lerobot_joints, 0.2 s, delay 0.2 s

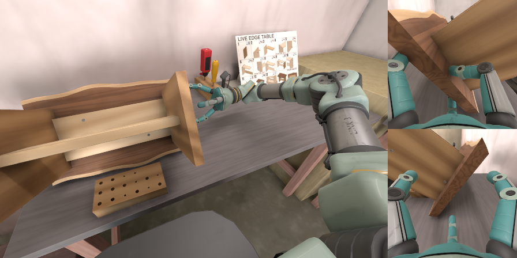R joints 102 50 -130 71 -3 94 156, 547 -210 993, -2 100 0, 86 1 -51, 135, tips 0 -76 147, 65 38 146, -65 38 147. L joints 85 55 -96 70 -22 90 174, 547 222 996, 0 -100 1, -85 1 53, 79, tips 0 0 130, 60 -40 146, -61 -37 146. Torso joints 248. Base. Head -22 41. Camera 104 -32 1292, 70 -29 -65, -38 -93 0
{"right_j1.pos": 102.3, "right_j2.pos": 49.6, "right_j3.pos": -130.2, "right_j4.pos": 70.8, "right_j5.pos": -3.4, "right_j6.pos": 93.7, "right_j7.pos": 156.3, "right_grip.pos": 95, "right_thumb_x.pos": 0.0, "right_thumb_y.pos": -75.8, "right_thumb_z.pos": 146.7, "right_index_x.pos": 65.0, "right_index_y.pos": 38.1, "right_index_z.pos": 146.4, "right_middle_x.pos": -65.2, "right_middle_y.pos": 38.0, "right_middle_z.pos": 146.5, "left_j1.pos": 85.0, "left_j2.pos": 55.3, "left_j3.pos": -96.4, "left_j4.pos": 70.2, "left_j5.pos": -22.3, "left_j6.pos": 90.0, "left_j7.pos": 173.6, "left_grip.pos": 56, "left_thumb_x.pos": 0.0, "left_thumb_y.pos": 0.1, "left_thumb_z.pos": 130.3, "left_index_x.pos": 60.2, "left_index_y.pos": -39.7, "left_index_z.pos": 145.8, "left_middle_x.pos": -60.5, "left_middle_y.pos": -36.7, "left_middle_z.pos": 145.8, "t1.pos": 247.8, "forward.pos": 0.0, "left.pos": 0.0, "turn_left.pos": 0.0, "pan.pos": -22.1, "tilt.pos": 40.5}

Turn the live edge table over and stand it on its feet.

{"right_j1.pos": 103.3, "right_j2.pos": 49.3, "right_j3.pos": -130.8, "right_j4.pos": 75.1, "right_j5.pos": 1.0, "right_j6.pos": 86.3, "right_j7.pos": 159.4, "right_grip.pos": 95, "right_thumb_x.pos": 0.0, "right_thumb_y.pos": -75.5, "right_thumb_z.pos": 146.8, "right_index_x.pos": 64.9, "right_index_y.pos": 38.2, "right_index_z.pos": 146.4, "right_middle_x.pos": -65.1, "right_middle_y.pos": 38.0, "right_middle_z.pos": 146.6, "left_j1.pos": 85.1, "left_j2.pos": 55.5, "left_j3.pos": -96.4, "left_j4.pos": 70.3, "left_j5.pos": -22.5, "left_j6.pos": 89.7, "left_j7.pos": 173.4, "left_grip.pos": 55, "left_thumb_x.pos": 0.0, "left_thumb_y.pos": -21.4, "left_thumb_z.pos": 105.0, "left_index_x.pos": 57.1, "left_index_y.pos": -18.4, "left_index_z.pos": 148.2, "left_middle_x.pos": -57.0, "left_middle_y.pos": -18.3, "left_middle_z.pos": 147.3, "t1.pos": 247.8, "forward.pos": 0.0, "left.pos": 0.0, "turn_left.pos": 0.0, "pan.pos": -22.0, "tilt.pos": 40.5}
